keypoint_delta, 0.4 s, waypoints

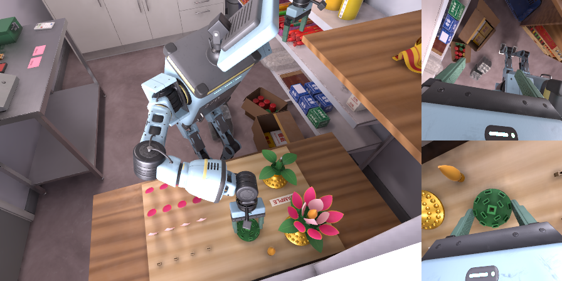R 74 844 225, 5 94 -34, -99 1 -14, 81. L 331 549 974, 0 100 0, -76 0 -65, 110. Base. Camera 890, -6 81 59, 100 7 0

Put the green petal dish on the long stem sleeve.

R520412604512500539541500478 L500500500
